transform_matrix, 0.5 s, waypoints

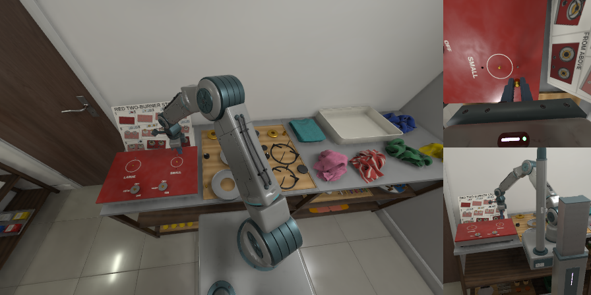R 514 326 121, 0 0 -100, 100 7 0, 13. Base. Camera -1 144 758, 63 -6 -78, -9 -100 0
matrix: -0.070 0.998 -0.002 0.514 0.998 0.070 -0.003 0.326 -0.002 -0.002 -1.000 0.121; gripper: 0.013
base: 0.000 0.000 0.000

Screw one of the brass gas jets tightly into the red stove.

matrix: -0.448 0.894 -0.005 0.480 0.894 0.448 0.006 0.514 0.008 -0.002 -1.000 0.135; gripper: 0.000
